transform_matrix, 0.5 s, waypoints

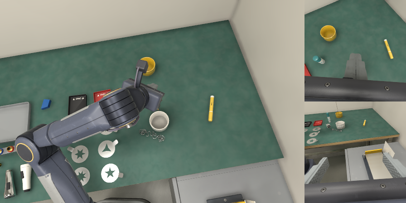R 444 -30 245, -4 93 -36, 100 6 4, 110. L 262 638 302, 29 59 -76, 90 -44 -1, 0. Camera 294 357 880, -6 37 -93, 100 2 -5
right matrix: -0.054 0.998 -0.041 0.444 0.354 0.057 0.933 -0.030 0.934 0.036 -0.356 0.245; gripper: 0.110
left matrix: 0.340 0.896 0.286 0.262 0.678 -0.444 0.585 0.638 0.652 -0.005 -0.758 0.302; gripper: 0.000

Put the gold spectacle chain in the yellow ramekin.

right matrix: -0.055 0.998 -0.041 0.444 0.354 0.058 0.934 -0.030 0.934 0.037 -0.356 0.245
left matrix: 0.263 0.918 0.295 0.224 0.602 -0.396 0.694 0.832 0.754 -0.005 -0.657 0.291
